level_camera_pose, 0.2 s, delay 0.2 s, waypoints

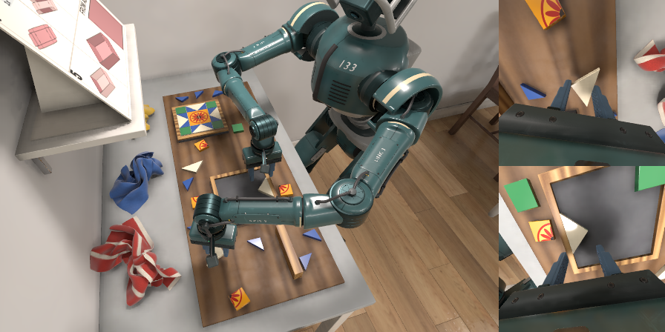R 32 776 608, -1 100 0, -96 -1 -27, 53. L -94 787 353, 0 100 0, -99 0 15, 39. Base. Camera 842, -1 77 64, 100 1 0
R508694402499600500404499473053 L476697338500600500401500515039 B500500500

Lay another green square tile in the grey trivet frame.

R501693425500600500404500472053 L478695362500600500400500494030 B499500500
